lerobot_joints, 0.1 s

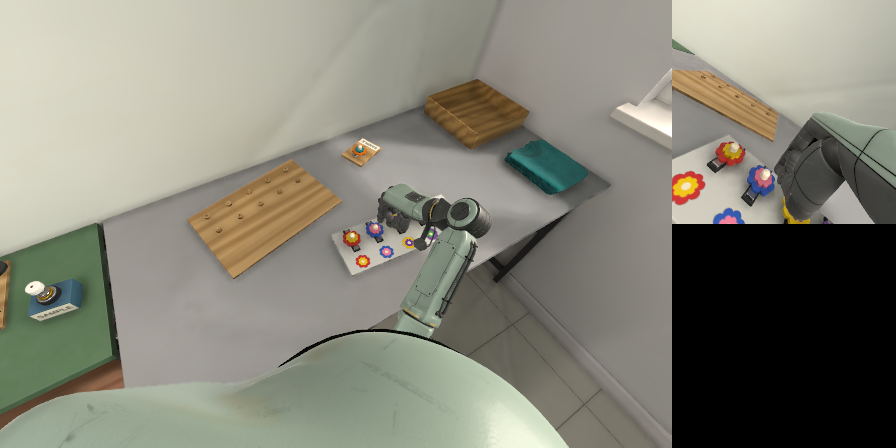R joints 8 18 102 53 -94 -50, 610 116 70, 8 33 -94, 48 81 33, 0, tips 27 53 97, 23 57 149, 8 53 90, -13 49 80. Torso joints 570. Base. Head 24 54. Camera 97 30 740, 54 24 -81, 41 -91 0
{"j1.pos": 8.4, "j2.pos": 17.7, "j3.pos": 101.9, "j4.pos": 53.2, "j5.pos": -93.9, "j6.pos": -50.0, "grip.pos": 0, "thumb_x.pos": 27.2, "thumb_y.pos": 52.5, "thumb_z.pos": 96.7, "index_x.pos": 23.5, "index_y.pos": 57.2, "index_z.pos": 148.9, "middle_x.pos": 7.7, "middle_y.pos": 52.6, "middle_z.pos": 89.5, "ring_x.pos": -13.3, "ring_y.pos": 48.7, "ring_z.pos": 80.0, "t1.pos": 569.8, "forward.pos": 0.0, "left.pos": 0.0, "turn_left.pos": 0.0, "pan.pos": 24.1, "tilt.pos": 54.1}

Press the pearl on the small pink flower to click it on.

{"j1.pos": 7.6, "j2.pos": 16.1, "j3.pos": 102.6, "j4.pos": 53.0, "j5.pos": -92.9, "j6.pos": -50.1, "grip.pos": 0, "thumb_x.pos": 28.1, "thumb_y.pos": 53.4, "thumb_z.pos": 96.9, "index_x.pos": 23.4, "index_y.pos": 58.0, "index_z.pos": 149.4, "middle_x.pos": 7.6, "middle_y.pos": 52.2, "middle_z.pos": 89.7, "ring_x.pos": -13.5, "ring_y.pos": 48.7, "ring_z.pos": 79.7, "t1.pos": 569.9, "forward.pos": 0.0, "left.pos": 0.0, "turn_left.pos": 0.0, "pan.pos": 24.0, "tilt.pos": 54.1}
